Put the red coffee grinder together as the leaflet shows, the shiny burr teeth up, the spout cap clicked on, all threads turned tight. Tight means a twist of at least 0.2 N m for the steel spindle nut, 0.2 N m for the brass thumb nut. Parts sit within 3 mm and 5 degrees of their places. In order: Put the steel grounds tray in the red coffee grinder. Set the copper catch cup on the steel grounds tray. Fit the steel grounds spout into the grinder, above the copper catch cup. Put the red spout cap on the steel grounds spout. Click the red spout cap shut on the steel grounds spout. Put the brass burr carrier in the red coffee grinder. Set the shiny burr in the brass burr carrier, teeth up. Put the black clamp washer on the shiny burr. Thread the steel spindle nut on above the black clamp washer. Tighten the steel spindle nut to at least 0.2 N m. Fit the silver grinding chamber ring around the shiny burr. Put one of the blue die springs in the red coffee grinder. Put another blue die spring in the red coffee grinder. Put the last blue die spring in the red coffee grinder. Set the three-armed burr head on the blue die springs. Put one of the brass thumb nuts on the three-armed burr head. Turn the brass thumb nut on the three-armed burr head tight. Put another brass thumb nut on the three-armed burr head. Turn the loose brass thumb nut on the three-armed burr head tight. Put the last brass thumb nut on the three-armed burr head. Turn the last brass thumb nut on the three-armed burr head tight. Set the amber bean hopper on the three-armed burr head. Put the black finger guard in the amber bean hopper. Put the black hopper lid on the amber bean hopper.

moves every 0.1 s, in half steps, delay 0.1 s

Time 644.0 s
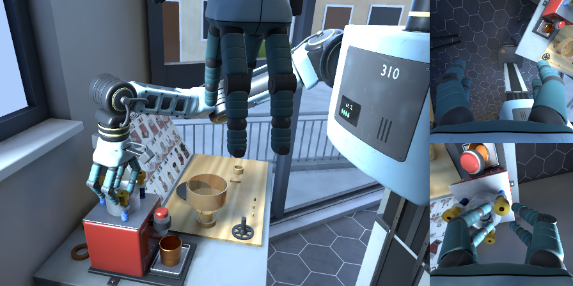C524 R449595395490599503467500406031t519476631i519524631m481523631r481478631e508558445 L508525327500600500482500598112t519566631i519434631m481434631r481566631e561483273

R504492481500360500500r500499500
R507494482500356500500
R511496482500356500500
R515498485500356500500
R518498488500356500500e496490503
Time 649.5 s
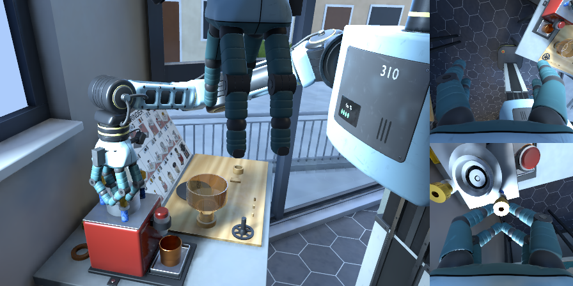C524 R451595390495600491585500447018t518483630i519517630m481505627r481495627e507553449 L508525326500600500482500598112t519566631i519434631m481434631r481566631e561484273

R492498520500644502500t501521490i499467481
R496498521500644502500
R500498522500646500500t500511496i500482493m500489494r500511494e506520478
R505498524500646500500t499500500i500499500m500501500r500501500
R506498519500620500500t500498500i500502500m500502500r500498500
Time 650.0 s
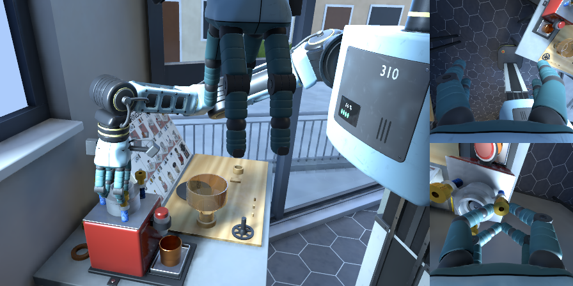C524 R449595394490599500496500400019t518483630i519518631m481506627r481495627e508556447 L508525327500600500482500598112t519566631i519434631m481434631r481566631e561484273

R507498513502574500500t500496500i500504500m500504500r500496500
Rt500496500i500503499m500503500r500496500
hold
Rt500501500m500503501r500496501
Rt501500500i500501500m500509502r500491502
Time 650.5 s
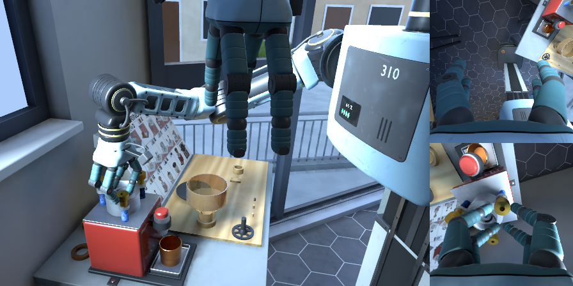C524 R450595396491600505454500411028t518478630i519522631m481510627r481490627e509558445 L508525327500600500482500598112t519566631i519434631m481434631r481566631e561484273

R502498500500492502500t501499501m500511503r500489503
R501496494500452500500m500510503r500490503
R499494486500406500500t500498501i500501501
R500494482498370500500m500504501r500496501
R502494479498356500500
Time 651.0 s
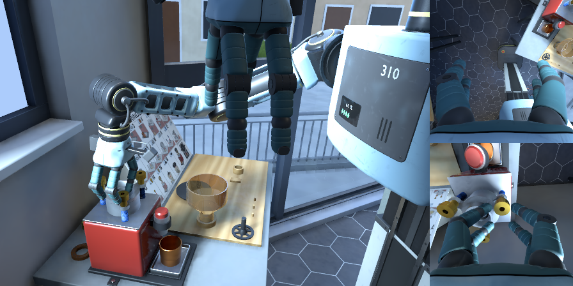C524 R449595394490599502485501401030t518477631i519523631m481522631r481478631e508557446 L508525327500600500482500598112t519566631i519434631m481434631r481566631e561484273

R507496482498352500500
R511496482500352500500
R515498485500352500500
R520498488500352500500
R521498492500352500500
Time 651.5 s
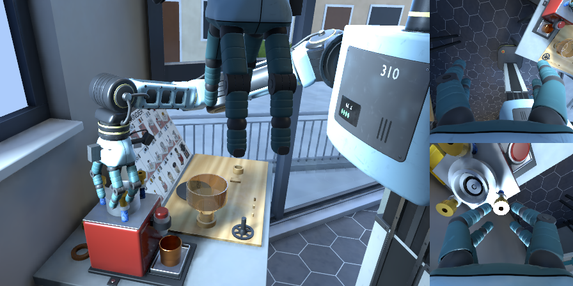C524 R451594390494600492580500440031t518477631i519524631m481523631r481477631e507553449 L508525327500600500482500598112t519566631i519434631m481434631r481566631e561484273

R524498497500352500500
R523498502500352500500e496488499
R524498506498352500500e495492497
R522498510500350498500
R519498513500350500500
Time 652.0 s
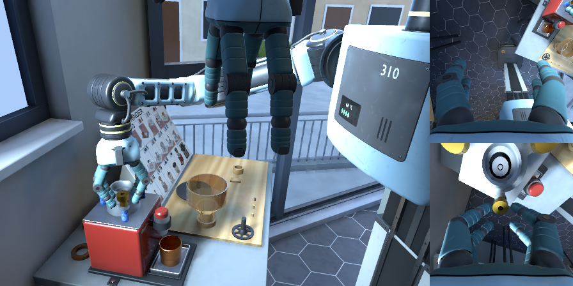C524 R456594390504600491590500543031t518477631i519524631m481523631r481477631e506550450 L508525327500600500482500598112t519566631i519434631m481434631r481566631e561483273

R516498517500352500500
R514498520500352500500
R508498521500352500500
R504498522500352500500
R498498523500352500500
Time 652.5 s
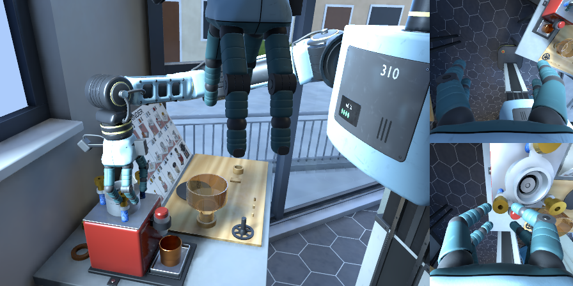C524 R458594393510600500504500600031t518477631i519524631m481523631r481477631e504546450 L508525327500600500482500598112t519566631i519434631m481434631r481566631e561483273

R494500522500352498500
R489500518500352498500
R487502515500352500500t500505500i500494500m500495500r500505500
R484504511500352500500
R483504509500358500500t500505500i500494500m500495500r500505500
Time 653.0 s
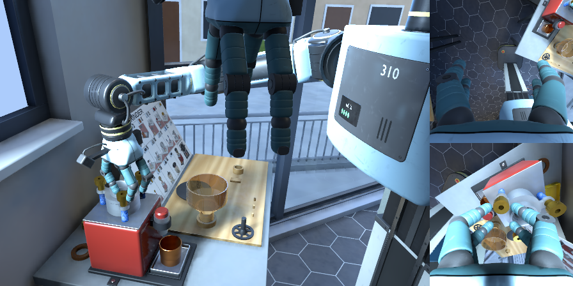C524 R456595397505599509413500550026t518479631i519521631m481521631r481479631e503542451 L508525327500600500482500598112t519566631i519434631m481434631r481566631e561483273

R489502506500398500500t500505500i500495500m500495500r500505500
Rt500507497i500490496m500491497r500509497
Rt500518492i500472486m500475488r500525488
Rt500526485i500460474m500465477r500535477
Rt500523488i500463478m500475484r500525484
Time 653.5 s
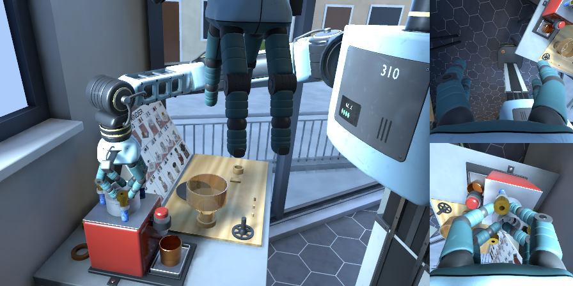C524 R454595398500599510400500497018t518483630i519518631m481506626r481494626e503540452 L508525327500600500482500598112t519566631i519434631m481434631r481566631e561483273

Rt500523490i500464480m500480488r500520488
R506498499500526500500t500522490i500465481m500481489r500519489
R512498498500572500500
R517498495500614500500t500521490i500466481m500482489r500518489e502518489
R521498492500636500500t500521491i500467483m500483490r500517490
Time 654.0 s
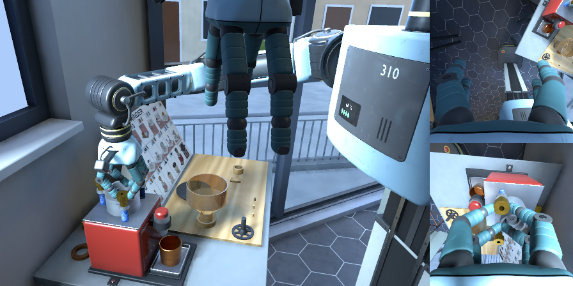C524 R455595398502599510402500520018t518484630i519517631m481505626r481495626e503540451 L508525327500600500482500598112t519566631i519434631m481434631r481566631e561483273

R518498488500644500500t500520491i500468483
R515498485500648500500t501520492i500469484m500484491r500516491
R513498483500648500500t501519492i500470485m500485492
R509498482500648500500r500515492
R502498481500648500500t500519492i500471486m500486492r500514492
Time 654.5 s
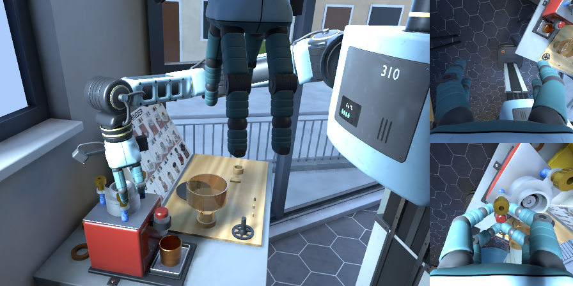C524 R458595395510599503468500595018t519483630i519517631m481505627r481495627e504544450 L508525327500600500482500598112t519566631i519434631m481434631r481566631e561484273

R498498480500648500500t500518493i500472487r500513493
R495498483500648500500i500473487m500487493
R491500485500648500500m500488493r500512493e507522496
R487500488500648502500t500517493i500474488m500488494r500512494e507522496
R484500491500648502500i500475488m500489494r500511494e507522495
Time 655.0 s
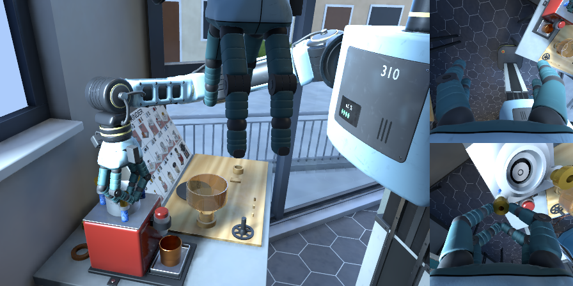C524 R457595390508599493569500573018t518483631i519517631m481505627r481495627e505548450 L508525326500600500482500598112t519566631i519434631m481434631r481566631e561484273

R483498495500648500500t501516494m500490495r500510495
R482498502500648500500i500476489
R481498506500648500500
R482498510500648500500t500516494
R485498515500648502500
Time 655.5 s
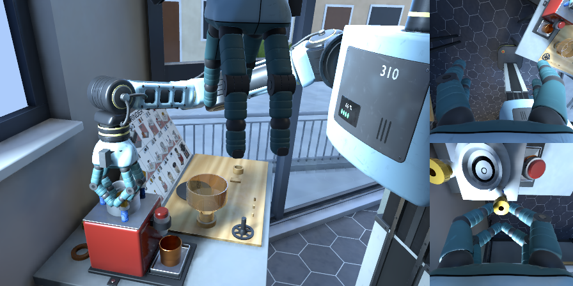C524 R452595389498599490596500474018t518483631i519517631m481506627r481494627e506552449 L508525326500600500482500598112t519566631i519434631m481434631r481566631e561484273

R487498519500648502500
R492498522500648500500t501515494i500477489m500491495r500509495
R496498523500648500500e506522480
R501498524500648500500i500477490m500491496r500509496e506522478
R503498524500650500500
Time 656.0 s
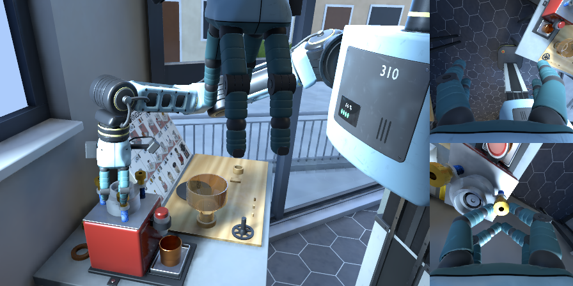C524 R449595393490599497523500403018t518483631i519517631m481506627r481494627e508555448 L508525327500600500482500598112t519566631i519434631m481434631r481566631e561484273

R504498520502624500500
R503498514502578500500
hold
Rt500513496m500492496r500508496
hold
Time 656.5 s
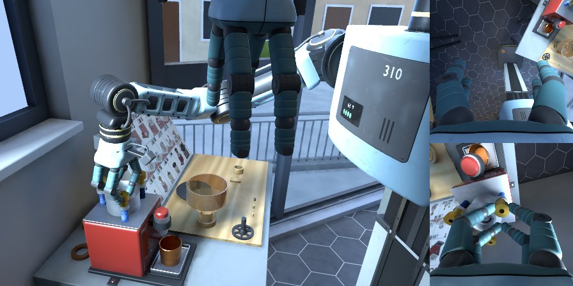C524 R451595395491600505458501409018t519484630i519518631m481506627r481494627e509558445 L509525326500600500482500598112t519566631i519434631m481434631r481566631e561484273

Rt500512496i500478490
Rt500509496i500483493m500495497r500505497
Rt500503499i500494498m500498499r500502499
Rt500499500i500501500m500501500r500499500
Rt500497500i500503500m500503500r500497500
R499500504t500495500i500504500m500505501r500495501
Rt500493500i500505499m500511502r500489502
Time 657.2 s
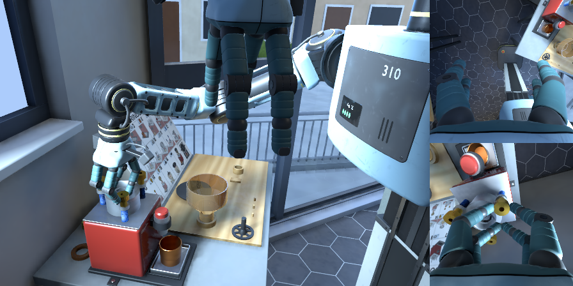C524 R450595396491599505457501410023t518481631i519520632m481508628r481492628e508558445 L508525326500600500482500598112t519566631i519434631m481434631r481566631e561484273

Rt500496500i500504499m500512503r500488503
Rt500499500i500501499m500511502r500489502
R504498499500492500500m500507502r500493502
R501498494500454500500i500499500m500504501
R498496488498410500500
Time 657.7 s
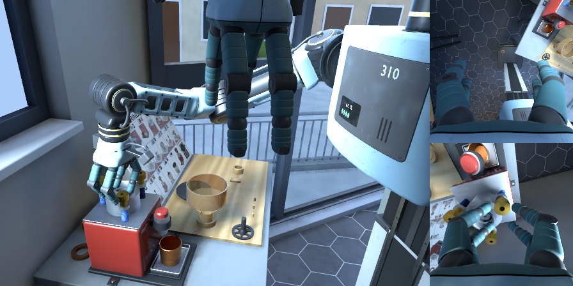C524 R450595396491599505458501409032t518476631i519524631m481521630r481479630e508558445 L508525327500600500482500598112t519566631i519434631m481434631r481566631e561484273

R499496484498378500500r500499500
R504496481498364500500m500501500r500499500
R509500482500360500500
R511500484500366500500t500505500i500496500m500495500r500505500
R508502488500406500500m500495500r500505500
